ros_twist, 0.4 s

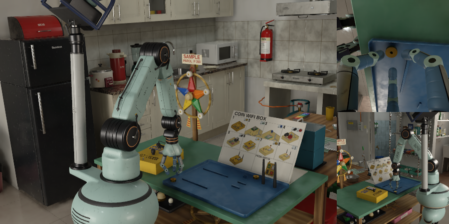R 347 83 58, 0 1 -100, 89 -45 -1, 37, tips 0 -26 146, 23 13 147, -23 13 146. Base. Camera -834 -1096 804, 68 69 -26, 70 -71 -5

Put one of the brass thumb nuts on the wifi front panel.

twist: {linear: {x: -0.007, y: -0.007, z: -0.039}, angular: {x: 0.00, y: 0.00, z: 0.00}}
gripper: {position: 0.036}
thumb: {thumb_x: 0.000, thumb_y: 0.000, thumb_z: 0.000}
index: {index_x: 0.000, index_y: 0.000, index_z: 0.000}
middle: {middle_x: 0.000, middle_y: 0.000, middle_z: 0.000}
cmd_vel: {linear: {x: 0.000, y: 0.000}, angular: {z: 0.000}}
